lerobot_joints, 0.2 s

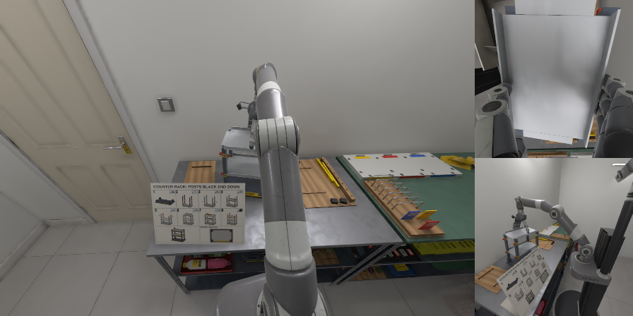R joints 4 40 -16 49 -24 120 -34, 698 -102 369, -4 13 -99, 92 -37 -8, 152, tips 0 -92 175, 30 93 175, 0 93 176, -30 93 175. Torso joints 786. Base. Camera 22 137 806, 75 -17 -63, -22 -97 0
{"j1.pos": 4.3, "j2.pos": 39.5, "j3.pos": -16.4, "j4.pos": 49.0, "j5.pos": -24.0, "j6.pos": 119.5, "j7.pos": -34.4, "grip.pos": 100, "thumb_x.pos": 0.0, "thumb_y.pos": -92.5, "thumb_z.pos": 175.1, "index_x.pos": 30.3, "index_y.pos": 92.8, "index_z.pos": 175.4, "middle_x.pos": 0.0, "middle_y.pos": 92.7, "middle_z.pos": 175.7, "ring_x.pos": -30.3, "ring_y.pos": 93.1, "ring_z.pos": 175.0, "t1.pos": 785.5, "forward.pos": 0.0, "left.pos": 0.0, "turn_left.pos": 0.0}

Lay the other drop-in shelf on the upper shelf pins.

{"j1.pos": 2.5, "j2.pos": 36.9, "j3.pos": -16.6, "j4.pos": 54.9, "j5.pos": -20.8, "j6.pos": 111.2, "j7.pos": -30.0, "grip.pos": 100, "thumb_x.pos": 0.0, "thumb_y.pos": -93.1, "thumb_z.pos": 174.5, "index_x.pos": 30.3, "index_y.pos": 98.5, "index_z.pos": 172.9, "middle_x.pos": 0.0, "middle_y.pos": 97.3, "middle_z.pos": 174.1, "ring_x.pos": -30.3, "ring_y.pos": 98.7, "ring_z.pos": 172.4, "t1.pos": 784.7, "forward.pos": -0.1, "left.pos": 0.0, "turn_left.pos": 0.0}
